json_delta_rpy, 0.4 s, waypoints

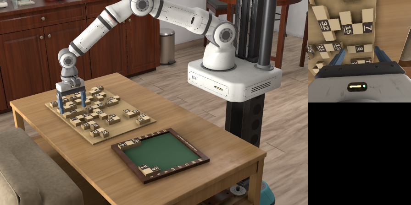R 698 -234 45, 0 0 -100, 100 -2 0, 92. Base. Camera 1389 1277 835, -54 -72 -43, -80 60 -2

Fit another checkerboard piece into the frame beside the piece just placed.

{"arm": {"position": {"x": 0.8, "y": -0.2, "z": -14.2}}, "base": {"forward": 0.2, "left": 0.0, "turn_left": 0.0}}
